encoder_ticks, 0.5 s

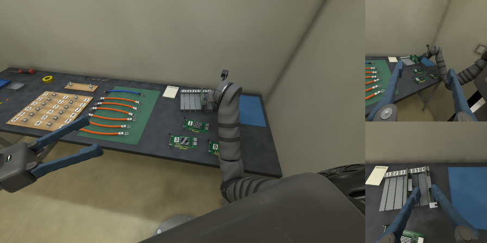R joints 16 1 10 123 134 113 -34, 578 -362 77, 67 -25 -69, -32 -95 3, 31. L joints -3 34 14 142 -98 74 -45, 372 129 268, 33 -94 -7, -93 -33 17, 124. Camera 93 -25 572, 61 -21 -77, -33 -94 0
2229,2054,2159,3442,3567,3334,1663,31,2014,2435,2208,3661,937,2890,1537,124

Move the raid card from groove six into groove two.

2233,2056,2156,3443,3560,3343,1661,0,2014,2435,2208,3661,937,2890,1537,124
